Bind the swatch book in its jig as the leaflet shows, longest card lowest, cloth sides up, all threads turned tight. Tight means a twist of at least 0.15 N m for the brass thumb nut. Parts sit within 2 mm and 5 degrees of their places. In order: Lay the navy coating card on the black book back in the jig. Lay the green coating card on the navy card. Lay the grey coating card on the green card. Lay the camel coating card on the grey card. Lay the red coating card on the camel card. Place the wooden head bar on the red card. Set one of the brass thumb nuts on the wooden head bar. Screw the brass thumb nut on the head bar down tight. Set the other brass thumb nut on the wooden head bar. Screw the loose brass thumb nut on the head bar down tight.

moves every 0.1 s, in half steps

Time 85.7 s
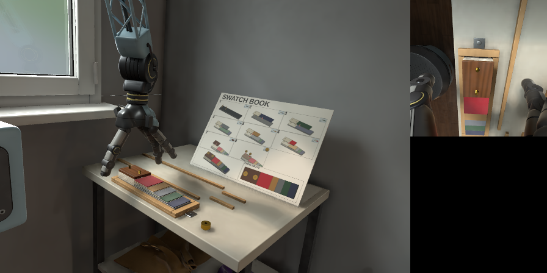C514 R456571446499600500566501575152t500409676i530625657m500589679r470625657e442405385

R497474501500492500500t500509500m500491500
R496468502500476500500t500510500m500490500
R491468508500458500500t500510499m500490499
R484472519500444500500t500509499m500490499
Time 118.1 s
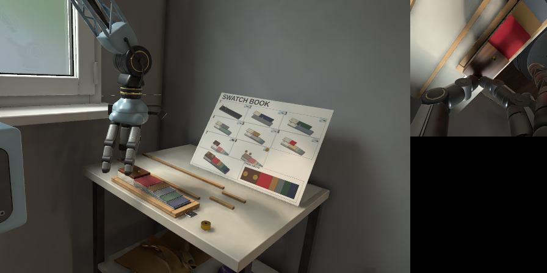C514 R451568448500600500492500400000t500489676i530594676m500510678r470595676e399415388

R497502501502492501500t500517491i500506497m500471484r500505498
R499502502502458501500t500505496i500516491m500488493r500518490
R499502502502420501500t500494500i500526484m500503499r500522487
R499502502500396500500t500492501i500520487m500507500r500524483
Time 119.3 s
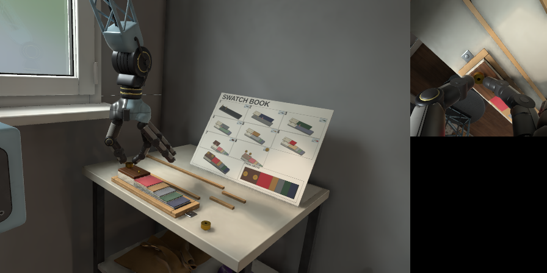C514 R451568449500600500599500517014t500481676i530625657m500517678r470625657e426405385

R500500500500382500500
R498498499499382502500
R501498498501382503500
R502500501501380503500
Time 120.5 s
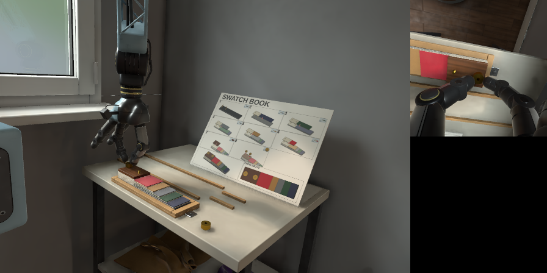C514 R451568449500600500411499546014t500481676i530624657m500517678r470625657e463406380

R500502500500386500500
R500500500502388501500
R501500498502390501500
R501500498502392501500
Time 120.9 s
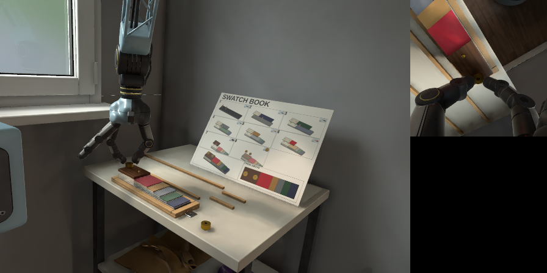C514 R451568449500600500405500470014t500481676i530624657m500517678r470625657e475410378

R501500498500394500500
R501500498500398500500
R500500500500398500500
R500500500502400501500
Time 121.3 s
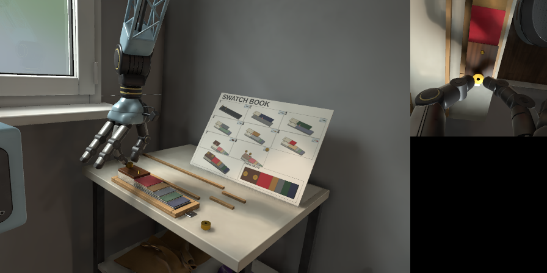C514 R451568449500600500450500414014t500481676i530624657m500517678r470625657e486416376

R502500501502428501500
R501500498500466500500
hold
hold
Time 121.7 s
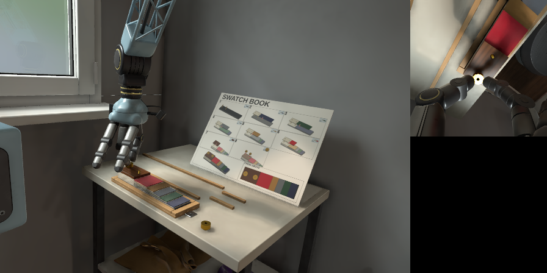C514 R451568449500600500481500402014t500481676i530624657m500517678r470625657e490418375

hold
hold
hold
R500500500500502500500t500504500m500496500
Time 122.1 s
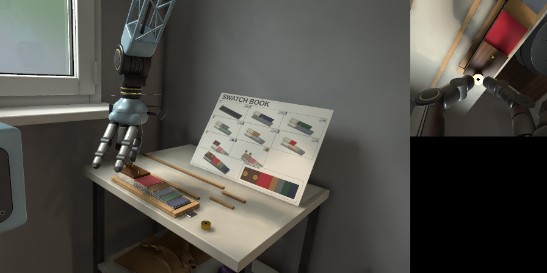C514 R451568448500600500480500402013t500481676i530624657m500517678r470625657e490418375

Rt500505500
Rm500496500
Rt500505500m500495500
R500500500500508500500t500505500
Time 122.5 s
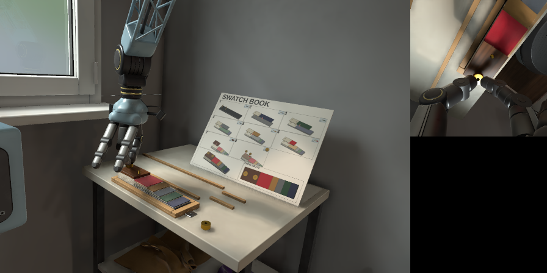C514 R451568449500600500479500402005t500485676i530624657m500513678r470625657e490418375

R500502500500540500500t500505500m500495500
R499502502500576500500t500502500m500499500
R496502502500600500500t500507497i500497503m500486494r500498502
R496502502500606500500t500515492i500493506m500473486r500494505
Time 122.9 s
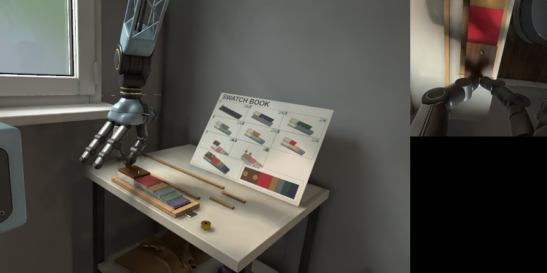C514 R451568448500600500433500426000t500489676i530624658m500512678r470624658e484415376

R499502502500606500500t500521488i500493506m500465479r500491508
R499502502500608500500i500492506r500491507
R499502502500610500500i500492506r500492506
R499502502500612500500i500492506r500492506
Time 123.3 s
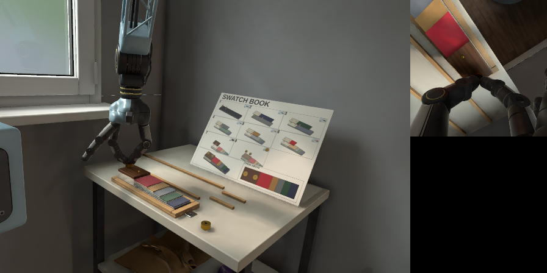C514 R451568449499600500400499492000t500489675i530614666m500512678r470614666e473410378

R501502503498612499500i500492505r500492505
R502502501498614499500i500492505m500466480r500492505
R502502501500614500500i500493505
R502502501500616500500i500492505r500494504
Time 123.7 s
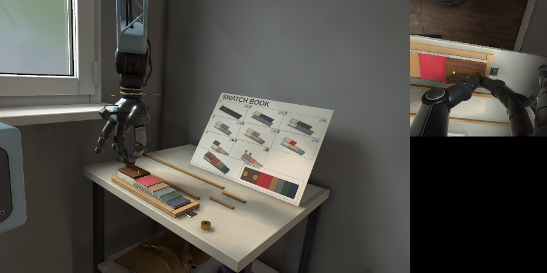C514 R451568449499600500425499566000t500489675i530606671m500512678r470605671e461406380

R500502500498616499500i500494503r500494503
R500502500498618499500i500501499
R501502498498620499500i500500499r500498501
R501502498498620499500i500498501r500497501
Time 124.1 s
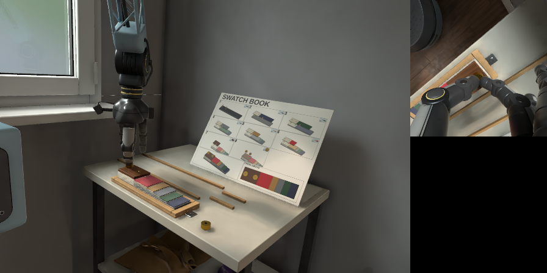C514 R451568449499600500498500600000t500489675i530602673m500512678r470600674e450404382

R501504498498620499500
R499504497498620499500i500495502
R499504497498620499500r500497501
R499504497498618499500
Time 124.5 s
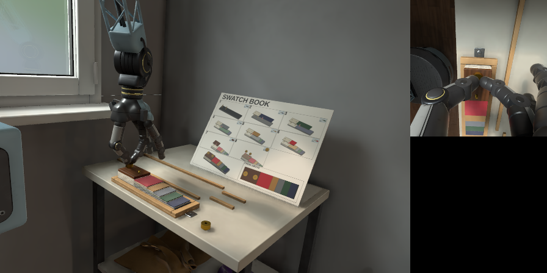C514 R451568449499600501573500568000t500489675i530596675m500511678r470596676e438404384

R499504497498618499500i500498501r500498501
R498504496498618499500
R498504496498618499500
R497504498498616499500
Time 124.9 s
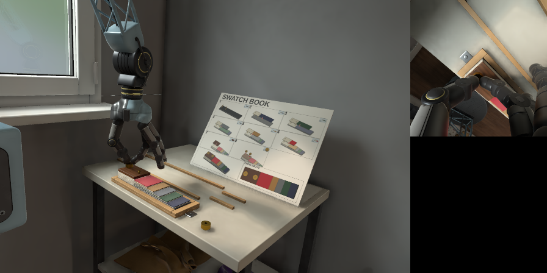C514 R451568449500600501600500492000t500489675i530595676m500511678r470595676e425406385

R497504498497614501500
R497504498497614501500
R497504498498612499500
R497504498498610499500
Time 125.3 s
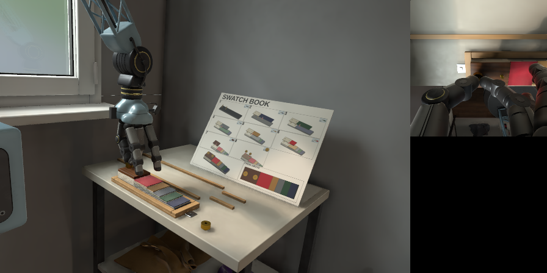C514 R451568449500600500565500424000t500489675i530595676m500511678r470595676e412409387

R497504498500608500500
R497504498500608500500
R496504500500602500500
R497504501499568502500
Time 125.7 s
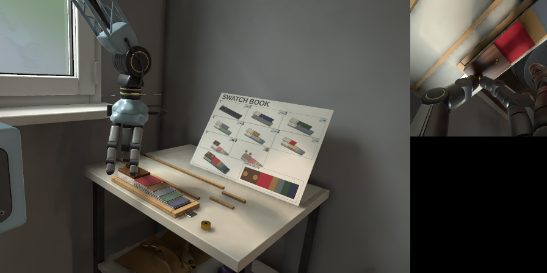C514 R451568448500600501498501400000t500489675i530595676m500512678r470595676e401413388

R497504501499528502500
hold
hold
R497502501t500520489
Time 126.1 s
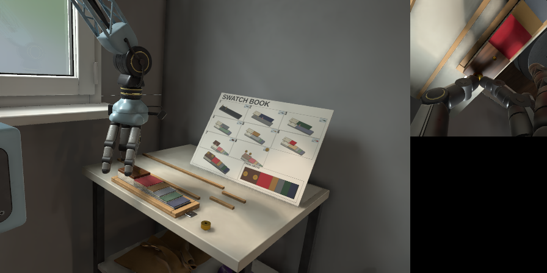C514 R451568448500600500492500400000t500489675i530595676m500511678r470595676e400415388

R498500499500490500500t500515492i500506497m500473486r500506497
R498500499500458500500t500503497i500517491m500490494r500517491
R498500499500420500500t500493500i500521488m500503499r500522487e534482497
R498500499502396501500t500492501i500519488m500506500r500520487
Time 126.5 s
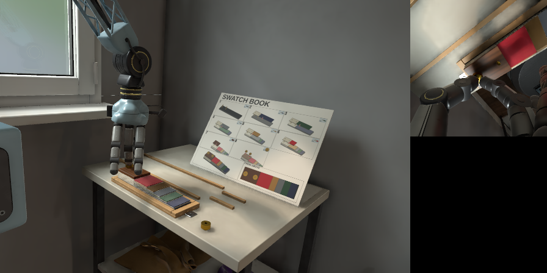C514 R451568448500600500527500404002t500487675i530612667m500512677r470612667e403413388

R499500502502390501500t500491501i500513490m500507501r500514489
R500500500500390500500t500495501i500508493r500510492
R503500499500390500500m500502500
R500500500499390502500i500505496
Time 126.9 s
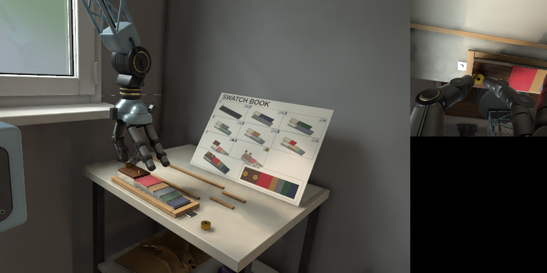C514 R451568449500600500586500450014t500481676i530619662m500518678r470625657e414408387

R501500498499388502500i500503497m500499500
R502500501502386501500
R500498500502384501500i500505496
R500498500500384500500i500503497
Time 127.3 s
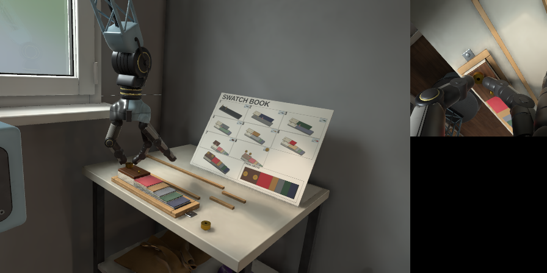C514 R451568449500600500596500527013t500481676i530619662m500517678r470625657e426405385

R499500502499382502500i500503497
R499500502499382502500i500505496
R503500499501380503500i500505496
R500498500502380501500i500505496
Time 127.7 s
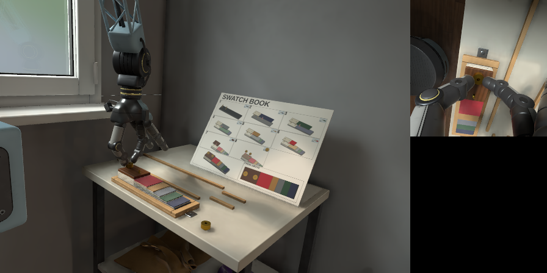C514 R451568449500600500544500590013t500481676i530621660m500517678r470625657e438404384

R500498500502382501500i500505496
R500500500500382500500
R501500498500382500500
R500500500500380500500
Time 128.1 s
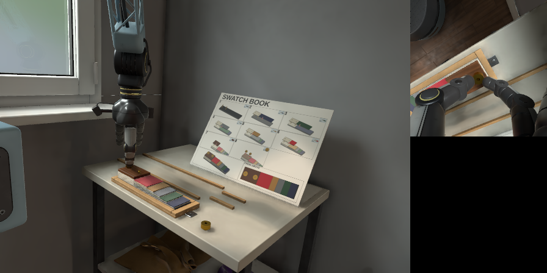C514 R451568449500600500473500596013t500481676i530623659m500517678r470625657e450404382

R498500499501382503500i500503497
R500500500499384502500
R501500498500386500500
R500500500502386501500
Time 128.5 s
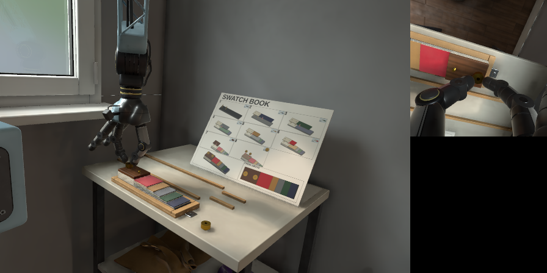C514 R451568449500600500407500537013t500481676i530623659m500517678r470625657e463407380

R499500497502388501500
R503500499502390501500
R501500498500390500500
R500500500500392500500
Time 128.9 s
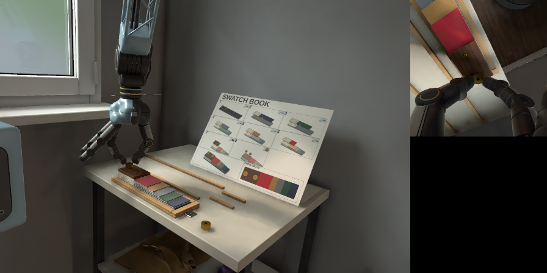C514 R451568449500600500408500461013t500481676i530623659m500517678r470625657e475410378

R500500500500394500500
R500500500502396501500
R501500498502398501500
R503500499500400500500
